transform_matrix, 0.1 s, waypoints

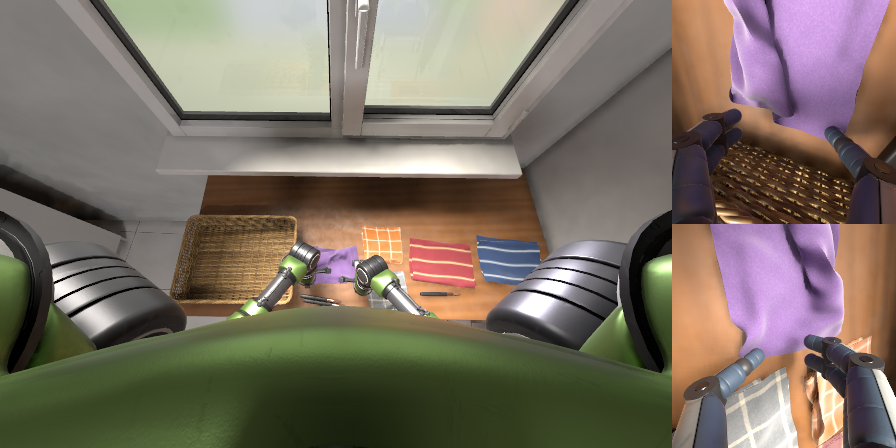R 266 -80 30, 44 11 -89, 90 -5 43, 43, tips 0 -30 146, 12 30 147, -12 30 146. L 286 107 36, 35 5 -93, -94 2 -35, 91, tips 0 55 146, 12 -54 147, -12 -54 147. Base. Head 0 69. Camera 87 0 1016, 36 0 -93, 0 -100 0
right matrix: 0.000 0.899 0.437 0.266 0.992 -0.055 0.114 -0.080 0.127 0.434 -0.892 0.030; gripper: 0.043; thumb: 0.000 -0.030 0.146; index: 0.012 0.030 0.147; middle: -0.012 0.030 0.146
left matrix: 0.002 -0.935 0.355 0.286 -0.999 0.017 0.050 0.107 -0.053 -0.354 -0.934 0.036; gripper: 0.091; thumb: 0.000 0.055 0.146; index: 0.012 -0.054 0.147; middle: -0.012 -0.054 0.147
base: 0.000 0.000 0.000
head: -0.001 1.200

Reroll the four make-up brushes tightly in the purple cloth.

right matrix: -0.001 0.900 0.437 0.243 0.992 -0.053 0.111 -0.081 0.123 0.434 -0.893 0.029; gripper: 0.048; thumb: 0.000 -0.035 0.147
left matrix: 0.002 -0.938 0.348 0.264 -0.999 0.016 0.048 0.107 -0.050 -0.348 -0.936 0.034; gripper: 0.094; thumb: 0.000 0.057 0.146; index: 0.012 -0.053 0.147
head: -0.010 1.196
